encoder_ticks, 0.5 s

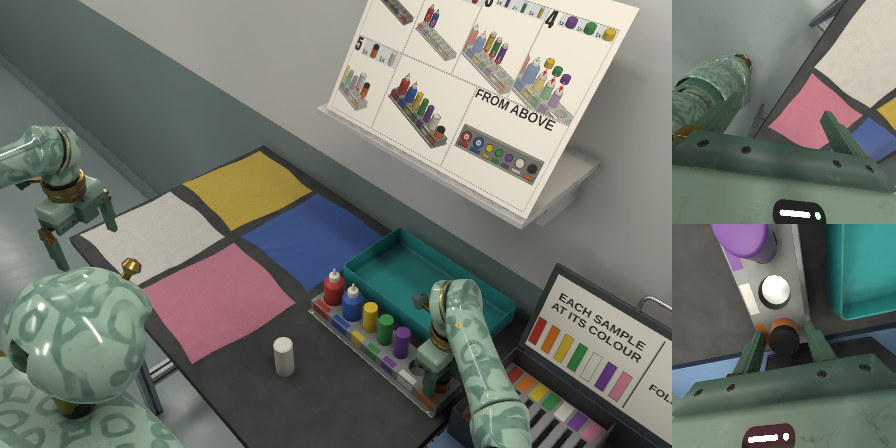R joints 108 53 -90 89 -125 110 -70, 585 -329 49, 0 0 -100, 94 -34 0, 54. L joints 150 68 -106 115 164 -133 7, 438 331 221, 0 -1 -100, 100 0 0, 110. Torso joints 174. Base. Camera -45 -443 962, 67 35 -66, 46 -89 0
3276,2653,1020,3058,629,3302,1250,54,3749,2818,847,3353,3913,539,2126,110,174,0,0,2048

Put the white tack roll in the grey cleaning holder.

3338,2648,1012,3051,633,3363,1217,54,3749,2818,847,3353,3913,539,2126,110,174,0,0,2048
